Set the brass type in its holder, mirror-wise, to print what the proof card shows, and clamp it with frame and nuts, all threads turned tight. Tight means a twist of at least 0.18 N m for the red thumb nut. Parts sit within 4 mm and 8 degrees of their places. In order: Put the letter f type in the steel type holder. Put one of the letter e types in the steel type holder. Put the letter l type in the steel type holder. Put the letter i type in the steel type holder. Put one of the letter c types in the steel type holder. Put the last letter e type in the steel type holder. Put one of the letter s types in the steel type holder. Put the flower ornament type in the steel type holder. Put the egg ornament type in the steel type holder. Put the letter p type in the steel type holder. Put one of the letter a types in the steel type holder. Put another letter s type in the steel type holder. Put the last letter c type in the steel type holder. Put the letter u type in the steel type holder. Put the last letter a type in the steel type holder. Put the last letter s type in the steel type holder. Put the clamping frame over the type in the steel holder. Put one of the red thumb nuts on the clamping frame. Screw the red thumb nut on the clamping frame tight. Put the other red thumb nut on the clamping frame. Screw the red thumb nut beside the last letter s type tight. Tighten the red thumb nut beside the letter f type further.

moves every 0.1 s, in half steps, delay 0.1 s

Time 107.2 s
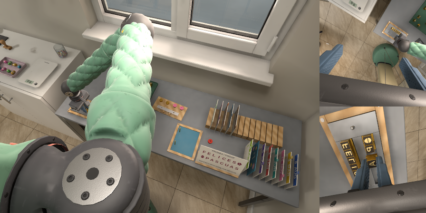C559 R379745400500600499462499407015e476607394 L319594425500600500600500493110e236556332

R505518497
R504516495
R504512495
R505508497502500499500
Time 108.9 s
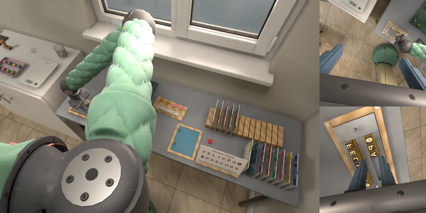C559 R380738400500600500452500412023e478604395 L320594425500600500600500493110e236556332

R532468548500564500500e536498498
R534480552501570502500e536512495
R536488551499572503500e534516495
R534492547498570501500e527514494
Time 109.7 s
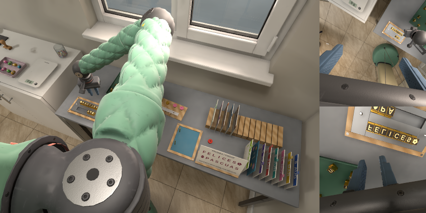C559 R393732421498600500400498494026e494603394 L319594425500600500600500493110e236556332

R529496543501572502500e509520495
R529498543501570502500e506524494
R529498543501570502500e504522495
R530498540501570502500e502520496
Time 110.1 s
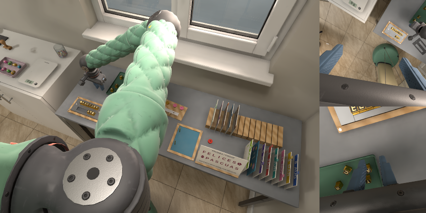C559 R399732431497600501411497546026e499604393 L320594425500600500600500493110e236556332

R532496544503572501500e502520496
R529496543503570501500e500518496
R529498543503570501500e495520496
R532496544503572501500e494520497
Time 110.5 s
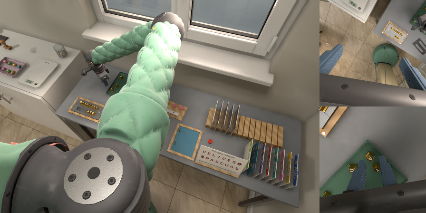C559 R405732441497600504447495585026e502606392 L320594425500600500600500493110e236557332

R533496546502570499500e491522496
R534498547502570499500e487522498
R536500551503572501500e485524497
R540502553503572501500e483526498
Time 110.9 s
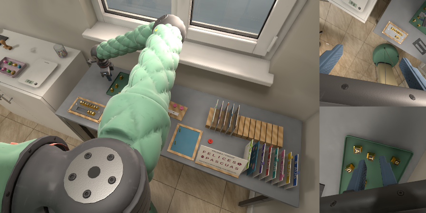C559 R412732452500600506497494600026e503607391 L320594425500600500600500493110e236557332

R541506555503566501500e476528498
R538514554502562499500e467536498
R533518546502548499500
R523528528500526500500
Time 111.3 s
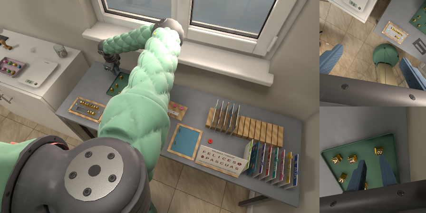C559 R420735464503600506544493589026e502611391 L320594425500600500600500493110e236556332

R514524517500510500500
hold
R503498498
hold
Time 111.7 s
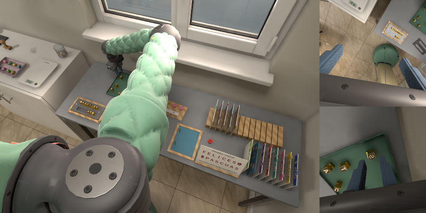C559 R423739467504600505551494586026e499615390 L320594425500600500600500493110e236557332

hold
hold
R501512497
R499528498
R501540497
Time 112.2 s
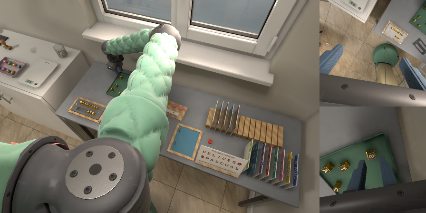C559 R423740467504600505551493586026e499616390 L320594425500600500600500493110e236557332

R501538497503498501500e459540493
R501532497
R501520497
hold
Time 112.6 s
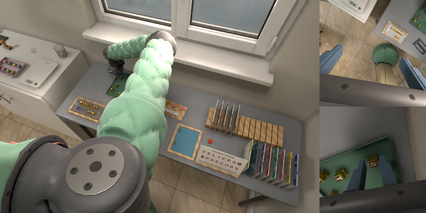C559 R422749467503600506550493586026e495622389 L320594425500600500600500493110e236556332

R501500497500500500500
R502496499500500500474
hold
hold
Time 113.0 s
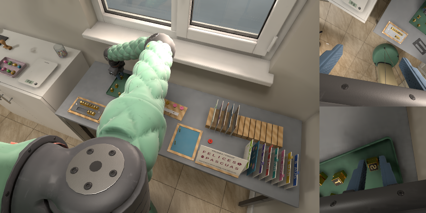C559 R422751467504600506550493586026e494623388 L320594425500600500600500493110e236556332

hold
R502498496
hold
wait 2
R500474496
